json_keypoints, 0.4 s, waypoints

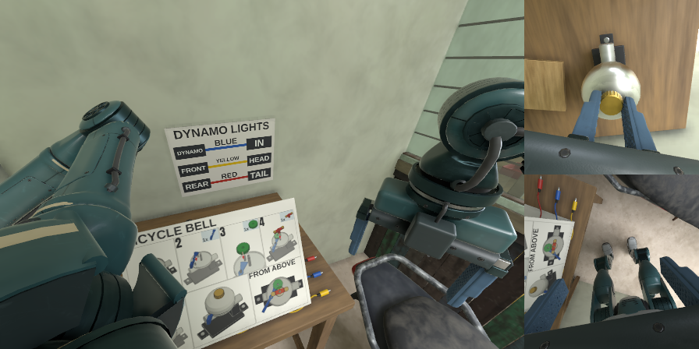R 352 6 336, 0 0 -100, 0 -100 0, 110. L -47 557 132, -1 0 -100, -79 -61 1, 26. Base. Camera 101 56 589, 68 53 -51, 62 -79 0
{"right": {"points": [352.5, 6.1, 456.4, 352.5, 71.1, 336.4, 352.5, -58.9, 336.4]}, "left": {"points": [-46.2, 557.5, 252.1, -65.3, 543.5, 132.3, -28.8, 571.3, 132.0]}, "base": [0.0, 0.0, 0.000]}

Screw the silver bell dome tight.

{"right": {"points": [352.3, 6.0, 456.6, 352.3, 71.0, 336.6, 352.3, -59.0, 336.6]}, "left": {"points": [-48.9, 557.2, 252.1, -59.0, 559.1, 132.1, -39.5, 554.8, 132.1]}, "base": [0.0, 0.1, 0.000]}
